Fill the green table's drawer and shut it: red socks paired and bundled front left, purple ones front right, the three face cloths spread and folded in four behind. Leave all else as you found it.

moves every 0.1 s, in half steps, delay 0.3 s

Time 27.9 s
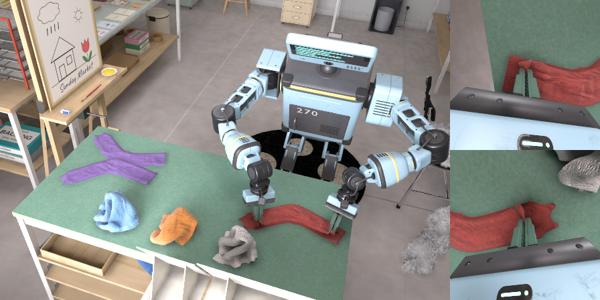C539 R545801520505598483404500473003e509741600 L611801509474591466420500561003e696725545

R484486501 L519486494
R487468504500500500512 L517470501500500500508
R491444509502502499500 L518444509503498497500
R491430516504506501510 L521426518507498496504
R489430525505510503500 L527422529511496494500e525460513
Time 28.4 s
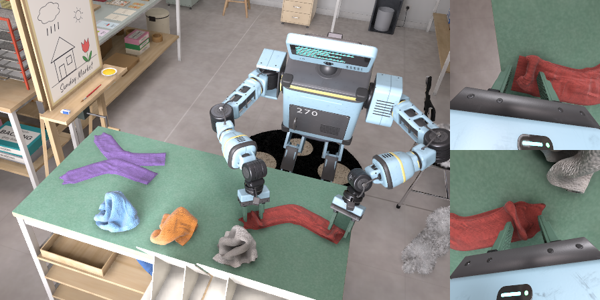C539 R540799520505598483404500473059e507741601 L616800506474591466420500560057e700724546

R485438532507512502511 L535430541512494492503e530466515
R484448541508514499500 L542436551512494492500
R484458547509512501505 L547444558512494492500
R487470544507510502500 L543458553510496492500
R490482533504508501500 L532472540508498493500
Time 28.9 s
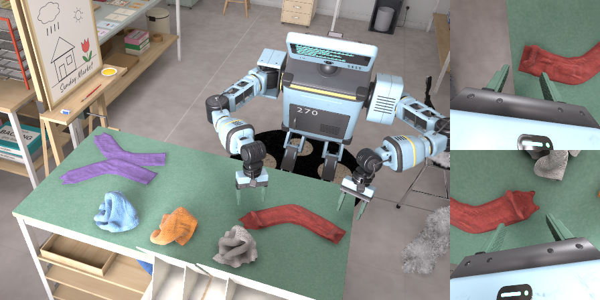C539 R536782527503599487402500481083e502732604 L623780514480594472418500557064e707714549

R493494517 L518486521505498496500
hold
R500500500
hold
B501500500
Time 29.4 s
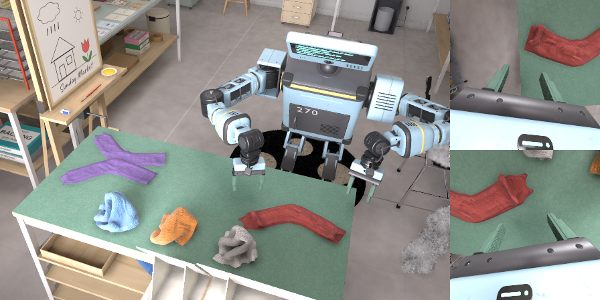C539 R533776535501600491401500488088e497729609 L632772524486597478416500555064e715708554

B510500500
B525500500
B538500500
B544500500
B540500500
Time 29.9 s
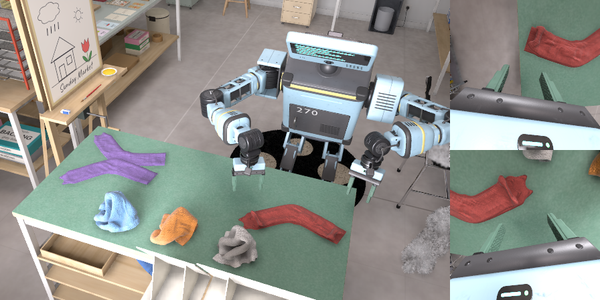C539 R533775534501600491401500488088e496729607 L631771522486596478416500555064e715708552

B526500500
hold
hold
L503496508
hold
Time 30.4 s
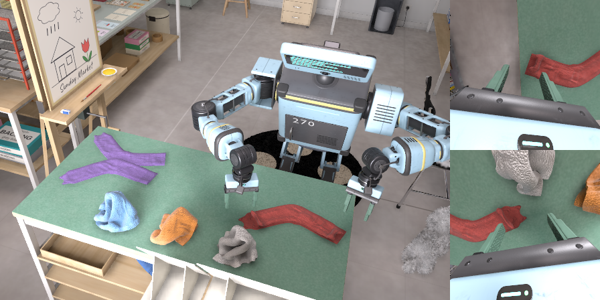C539 R526777514501600492401500488088e490729588 L625772502486597479416500555064e708708533

hold
hold
hold
R513506506502498499500
R527516510504494499500
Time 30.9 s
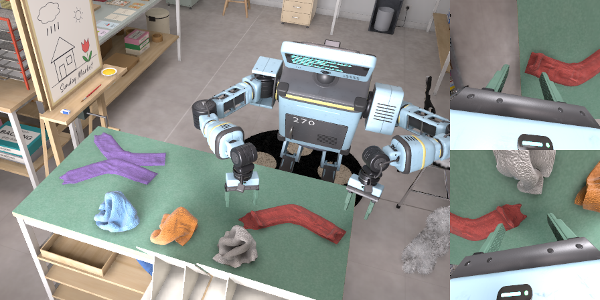C539 R527776515501600491401500488088e490729589 L625772504486597478416500555064e708708534

R538526513506490498500
R544534517506488498500
R542540518506488498500
R534542514508488497503
R524544509508488497500
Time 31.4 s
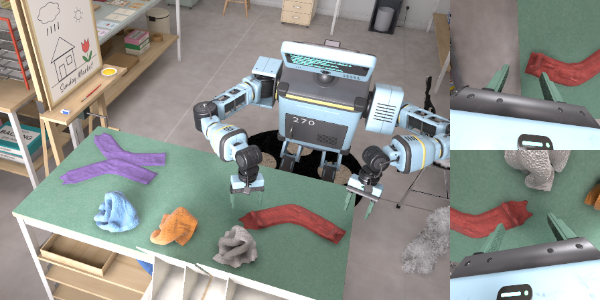C539 R533780518503600495402502483088e491730588 L625772504486597478416500555064e708708534

R517546507508488497500
R508548504504492499500
R503550501
R500542500
R498530501
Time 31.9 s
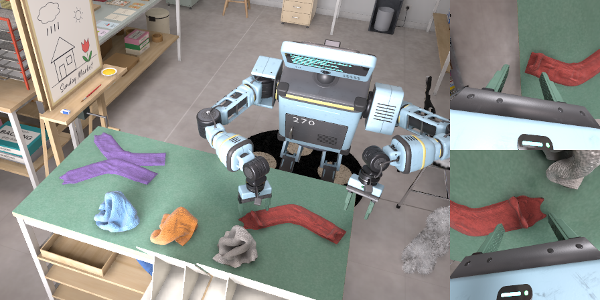C539 R540791521505600501404505473091e495736585 L625772504486597478416500555064e708708534

R500516500
R500506500
hold
hold
R500500500
